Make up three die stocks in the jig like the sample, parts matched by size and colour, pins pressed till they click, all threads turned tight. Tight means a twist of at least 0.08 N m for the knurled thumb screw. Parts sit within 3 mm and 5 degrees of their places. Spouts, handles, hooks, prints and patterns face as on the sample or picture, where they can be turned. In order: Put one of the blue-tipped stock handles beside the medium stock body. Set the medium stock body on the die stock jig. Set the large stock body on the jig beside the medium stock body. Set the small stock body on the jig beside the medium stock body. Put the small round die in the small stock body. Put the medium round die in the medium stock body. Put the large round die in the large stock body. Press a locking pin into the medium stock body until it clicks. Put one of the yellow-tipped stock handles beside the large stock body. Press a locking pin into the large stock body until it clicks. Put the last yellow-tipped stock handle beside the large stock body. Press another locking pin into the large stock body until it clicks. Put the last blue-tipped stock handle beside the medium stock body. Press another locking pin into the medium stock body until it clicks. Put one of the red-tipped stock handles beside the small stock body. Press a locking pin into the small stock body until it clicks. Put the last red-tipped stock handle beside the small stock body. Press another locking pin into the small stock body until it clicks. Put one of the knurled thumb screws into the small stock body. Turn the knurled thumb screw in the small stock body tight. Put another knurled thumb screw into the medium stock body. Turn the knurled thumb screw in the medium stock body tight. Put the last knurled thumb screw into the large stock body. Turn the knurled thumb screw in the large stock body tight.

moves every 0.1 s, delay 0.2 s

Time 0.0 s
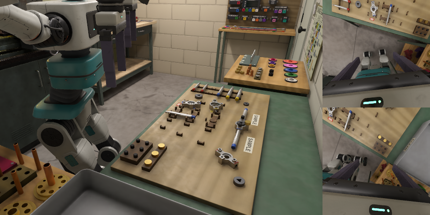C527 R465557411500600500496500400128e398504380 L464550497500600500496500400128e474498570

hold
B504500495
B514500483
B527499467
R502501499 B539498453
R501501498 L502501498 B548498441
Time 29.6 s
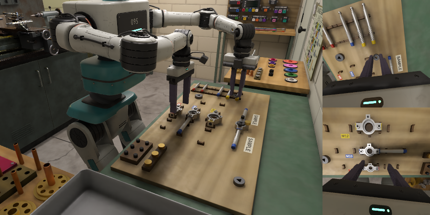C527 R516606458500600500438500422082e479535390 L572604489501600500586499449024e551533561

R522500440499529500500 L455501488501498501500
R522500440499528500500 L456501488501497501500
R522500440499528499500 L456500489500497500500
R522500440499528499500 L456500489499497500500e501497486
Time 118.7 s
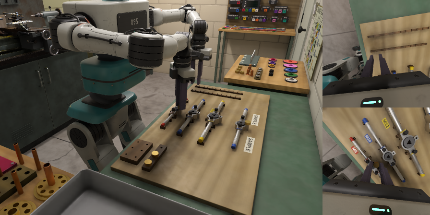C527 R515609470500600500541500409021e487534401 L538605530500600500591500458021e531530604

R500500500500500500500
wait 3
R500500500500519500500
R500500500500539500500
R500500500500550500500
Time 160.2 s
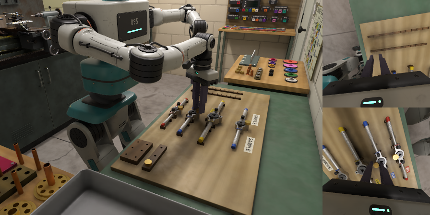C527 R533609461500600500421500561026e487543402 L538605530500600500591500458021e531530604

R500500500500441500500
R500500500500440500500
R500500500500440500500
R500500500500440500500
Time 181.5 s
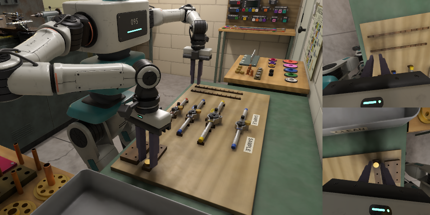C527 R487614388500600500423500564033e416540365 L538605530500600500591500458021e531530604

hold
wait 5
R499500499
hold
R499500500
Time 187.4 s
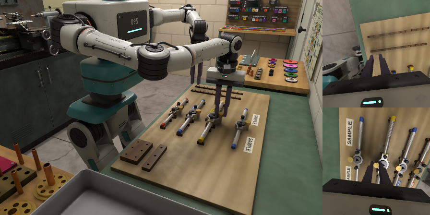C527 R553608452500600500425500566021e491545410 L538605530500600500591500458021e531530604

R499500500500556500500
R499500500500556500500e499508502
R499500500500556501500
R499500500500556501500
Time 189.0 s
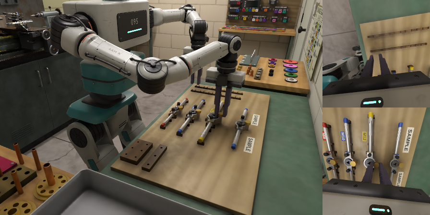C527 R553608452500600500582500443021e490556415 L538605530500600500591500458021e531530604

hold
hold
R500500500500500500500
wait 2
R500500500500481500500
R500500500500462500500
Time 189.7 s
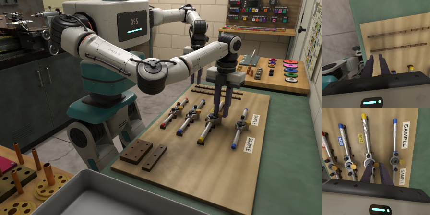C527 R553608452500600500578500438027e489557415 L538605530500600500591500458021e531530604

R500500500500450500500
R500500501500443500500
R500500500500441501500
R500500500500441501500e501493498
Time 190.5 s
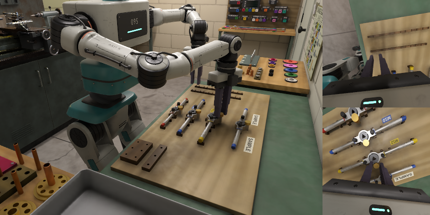C527 R553608452500600500568500573027e490550412 L538605530500600500591500458021e531530604

R501499500500441500500
R500500501500441500500
R500500500500440500500e500498499
R500500500500440500500
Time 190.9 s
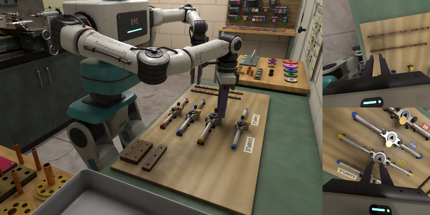C527 R553608452500600500486500599027e491547411 L538605530500600500591500458021e531530604

R500500500501440500500
R500500500500440500500
R500500500500441500500
R500500500500441501500
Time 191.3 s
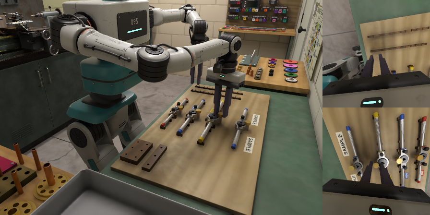C527 R553608452500600500408500540027e491545410 L538605530500600500591500458021e531530604

R500500499500440501500
R500500500500440500500
R500500500500441500500
R500500500500442500500
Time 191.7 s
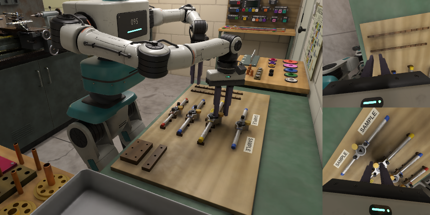C527 R553608452500600500412500453027e491542409 L538605530500600500591500458021e531530604

R500500500500446500500
R500500500500454500474
R500499501500470500500
R500499500500484500500
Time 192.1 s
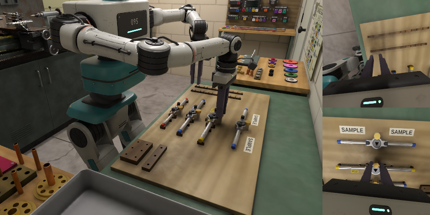C527 R553608452500600500464500407027e491541409 L538605530500600500591500458021e531530604

R500500500
hold
R500501500500500500500
hold
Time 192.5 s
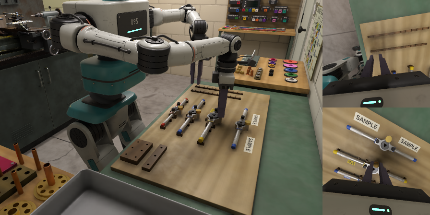C527 R553608452500600500486500401020e491540409 L538605530500600500591500458021e531530604

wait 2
R500501500500518500500
R500501500500538500500e501505502
R500501500500551500500
R500500500500557500500
R500500500500559500500
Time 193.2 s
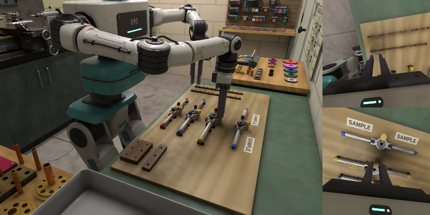C527 R553608452500600500442500419020e491542409 L538605530500600500591500458021e531530604

R500500499500560500500
R500500499500560500500
R500500499500560500500e499507501
R499500499500560500500
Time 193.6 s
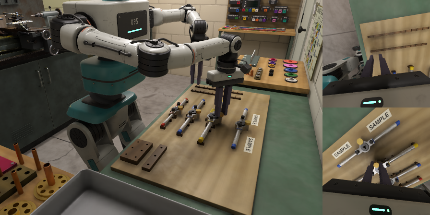C527 R553608452500600500401500484020e491543410 L538605530500600500591500458021e531530604

R499500499500560500500
R499500500500559500500
R499500500500559500500
R499500500500560500500
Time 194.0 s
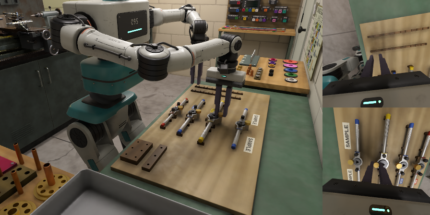C527 R553608452500600500426500567020e491546410 L538605530500600500591500458021e531530604

R499500500500560500500
R499500500500560500500e499509503
R499500500500559501500
R499500500500559501500
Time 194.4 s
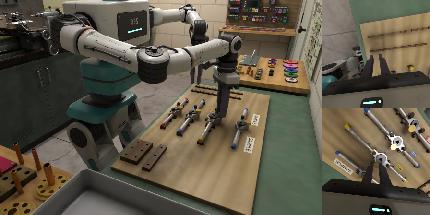C527 R553608452501600500506500600020e490548411 L538605530500600500591500458021e531530604

R499500501500560500500
R499500501500560500500
R499500501500560500500
R499500501500559501500
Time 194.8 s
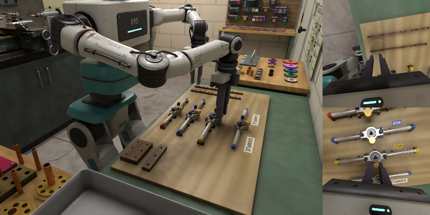C527 R553608452501600500588499548020e490551412 L538605530500600500591500458021e531530604

R499500501500558501500e499510506
R500500501500554500500
R500500501500546500510
R500500501500530500506
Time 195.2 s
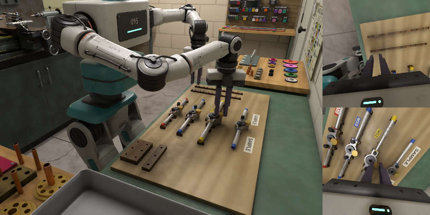C527 R553608452500600500596500473020e490555414 L538606530500600500591500458021e531530604

R500500500500516500500
R500500500
hold
hold
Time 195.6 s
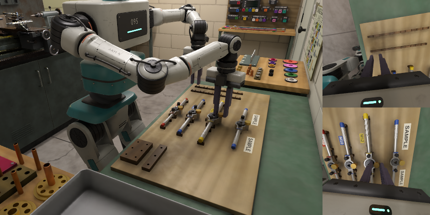C527 R553608452500600500579500438026e490556415 L538605530500600500591500458021e531530604

hold
hold
R500500500500482500500
R500500500500462500500
R500500500500449500500
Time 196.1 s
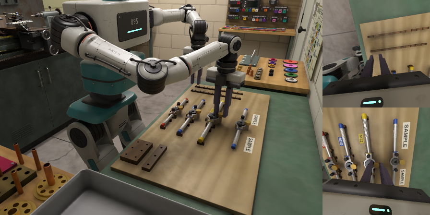C527 R553608452500600500585500447026e490556414 L538605530500600500591500458021e531530604

R500500500500444500500
R500500500500441500500
R500499500500440500500
R500500499500440501500
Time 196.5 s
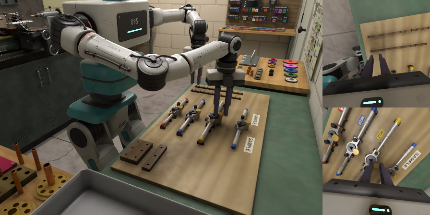C527 R553608452500600500593500536026e490552412 L538605530500600500591500458021e531530604

R500500500500441500500e501496499
R500500500500441500500
R500500500500440500500
R500500500500440500500
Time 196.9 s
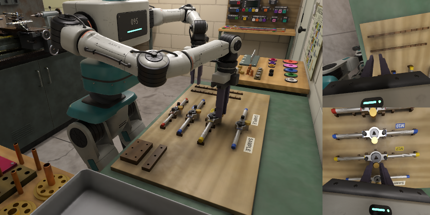C527 R553608452500600500540500591026e490549411 L538605530500600500591500458021e531530604

R500500500501440500500
R500500500501440501500
R501499500500441500500
R500500500500441500500
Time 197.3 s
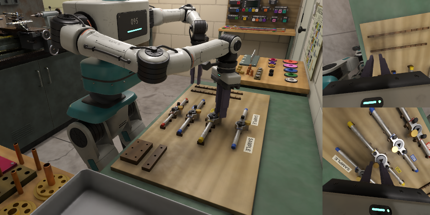C527 R553608452500600500453500588026e491546410 L538605530500600500591500458021e531530604

R500500499500440500500
R500500500500440500500
R500500500500440500500e500498499
R500500500500441500500
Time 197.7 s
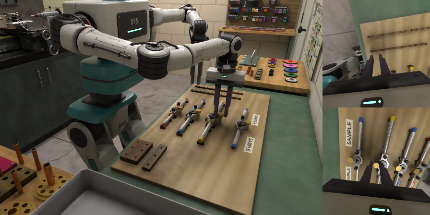C527 R553608452500600500400500507026e491543410 L538605530500600500591500458021e531530604

R500500500500441500500
R500500500500440500500
R500500500500441501500
R500500500500447501500
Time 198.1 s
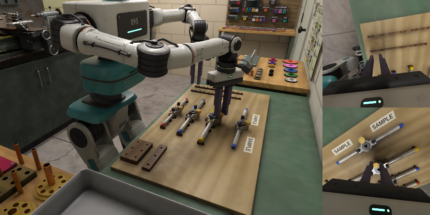C527 R553608452500600500432500427026e491542409 L538605530500600500591500458021e531530604

R500500500500455500474
R500500500500469500500
R500499500500484500500
R500500500500494500500
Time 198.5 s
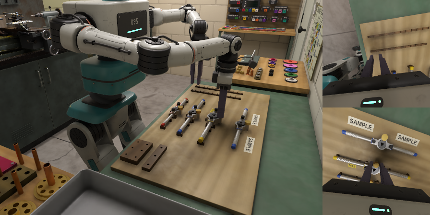C527 R553608452500600500480500402021e491541409 L538605530500600500591500458021e531530604

hold
hold
R500500500500500500500
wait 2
R500500500500519500500
R500500500500539500500
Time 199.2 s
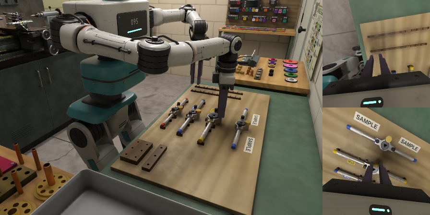C527 R553608452500600500486500401020e491541409 L538605530500600500591500458021e531530604

R500500500500550500500
R500500500500556500500e499508501
R500500500500559500500
R500500500500560500500
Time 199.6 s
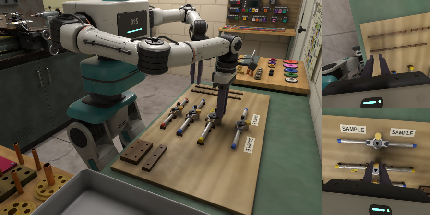C527 R553608452500600500433500425020e491542409 L538605530500600500591500458021e531530604

R500500500500560500500
R500500500500560500500
R500500500500559500500
R499500500500559500500
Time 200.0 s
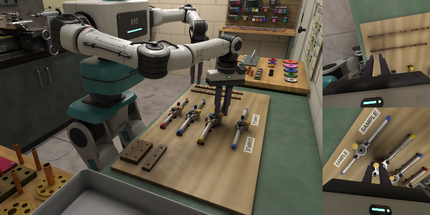C527 R553608452500600500400500506020e491544410 L538605530500600500591500458021e531530604

R499500500500560500500
R499500500500560500500
R499500500500560500500
R499500500500560500500e500508503
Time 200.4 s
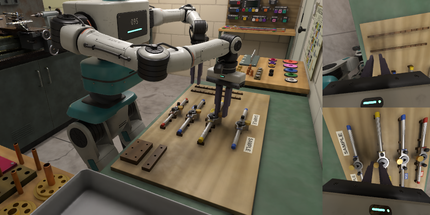C527 R553608452500600500442500582020e491546410 L538605530500600500591500458021e531530604

R499500500500560501500
R499500500500559501500
R499500500500559500500
R499500501500560500500
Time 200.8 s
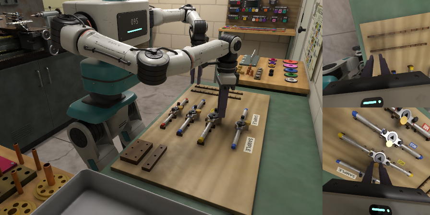C527 R553608452500600500528500596020e490549411 L538605530500600500591500458021e531530604

R499500501500560500500
R500500501500560500500e499510505
R500500501500560501500
R500500501500558501500
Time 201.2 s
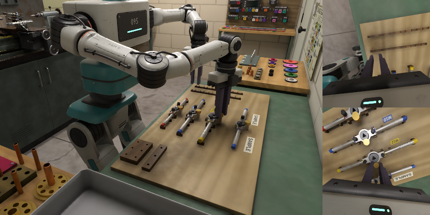C527 R553608452501600500593499538020e490552412 L538605530500600500591500458021e531530604

R500500500500553500500
R500500500500545500510
R500500500500531500506
R500500500500516500500
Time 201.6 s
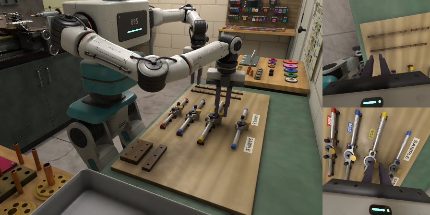C527 R553609452500600500587500451020e490555414 L538605530500600500591500458021e531530604

R500500500500506500500
hold
hold
hold
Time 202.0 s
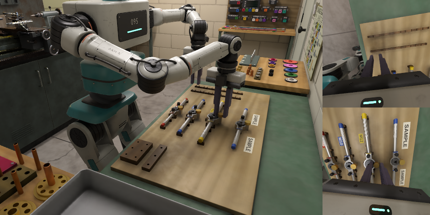C527 R553608452500600500579500438026e490556415 L538605530500600500591500458021e531530604

hold
R500500500500482500500
R500500500500462500500
R500500500500449500500
R500500500500443500500
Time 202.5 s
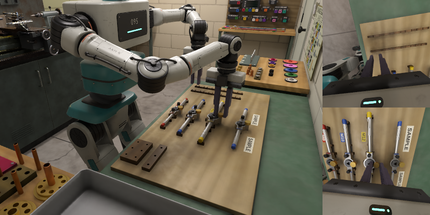C527 R553608452500600500593500462026e490555414 L538605530500600500591500458021e531530604

R500500500500441500500
R500500500500441500500e500495497
R500500500501441500500
R500500500500440500500
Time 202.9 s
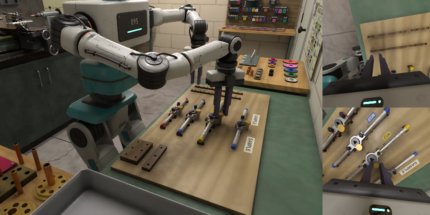C527 R553609452500600500589500546026e490551412 L538605530500600500591500458021e531530604

R500500500500440500500
R500499500500440500500
R500499500500440500500
R500500500500440500500
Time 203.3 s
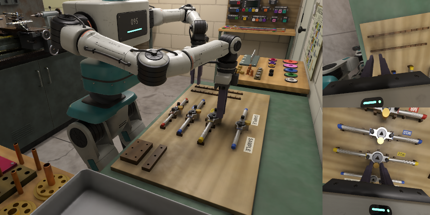C527 R553608452500600500507500600026e490548411 L538605530500600500591500458021e531530604

R500500500500441500500
R500500500500441501500
R500500500500440501500e501498501
R500500500501440500500
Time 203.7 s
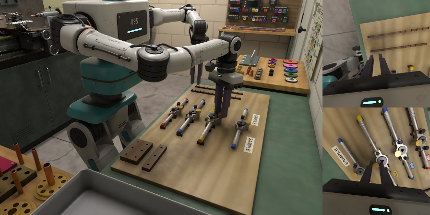C527 R553608452500600500427500568026e491545410 L538605530500600500591500458021e531530604

R500500500501441500500
R501500499500441500500
R500500500500440500500
R500500500500440500500
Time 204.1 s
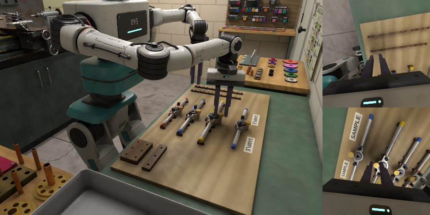C527 R553609452500600500400500497026e491544410 L538605530500600500591500458021e531530604

R500500500500440500500
R500500500500441500500
R500500500500447500500
R500500500500455500474
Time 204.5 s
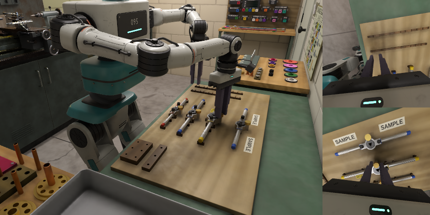C527 R553609452500600500440500420026e491542409 L538605530500600500591500458021e531530604

R500500500500470500500
R500500500500484500500
R500500500500493500500
hold
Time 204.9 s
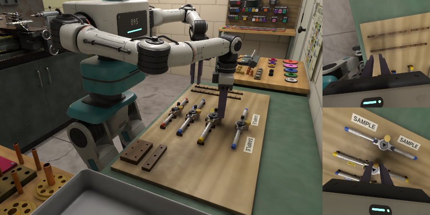C527 R553609452500600500485500401021e491541409 L538605530500600500591500458021e531530604

hold
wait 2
R500500500500519500500
R500500500500539500500
R500500500500551500500
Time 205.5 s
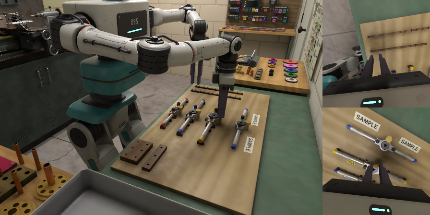C527 R553609452500600500475500403020e491541409 L538605530500600500591500458021e531530604

R500500500500556500500e501505502
R500500500500559500500
R500500500500560500500
R500500500500560500500
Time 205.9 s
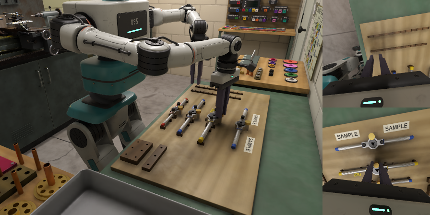C527 R553609452500600500418500442020e491542409 L538605530500600500591500458021e531530604

R500500500500559500500
R500500500500559500500e500507502
R500500500500560500500
R500500500500560500500
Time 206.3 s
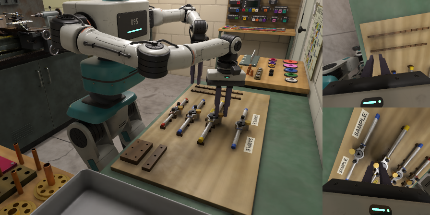C527 R553609452500600500404500527020e491544410 L538605530500600500591500458021e531530604

R500500500500560500500
R500500500500560500500
R499500500500560500500
R499500500500560500500e499510503
